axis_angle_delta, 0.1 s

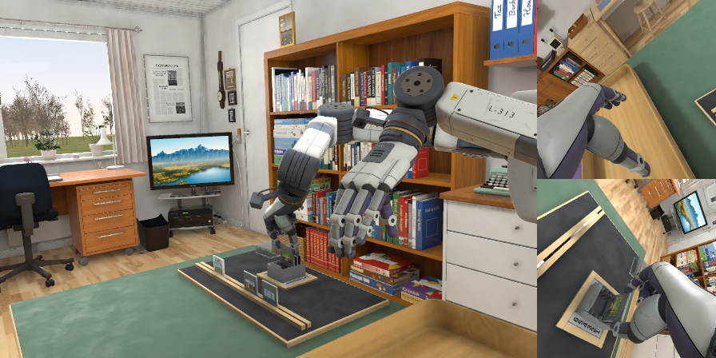R 471 -454 87, -28 0 -96, -2 -100 0, 30, tips 15 16 124, 15 77 125, 6 44 69, -10 41 61, -22 40 55. L 595 -100 207, 0 0 -100, -100 0 0, 96, tips 15 12 123, 21 -106 124, 4 -106 125, -13 -107 122, -28 -104 102. Camera 1044 306 382, -57 -81 -14, -82 58 -4

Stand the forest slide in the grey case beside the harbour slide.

right position: 0.0 0.0 -1.7; rotation: -0.21 -0.98 0.05 0.1; gripper: 1.5; thumb: 0.0 0.6 -0.1; index: 0.0 -0.4 0.0; middle: 0.0 0.0 0.1; ring: 0.0 0.0 0.0; little: 0.0 0.0 0.0
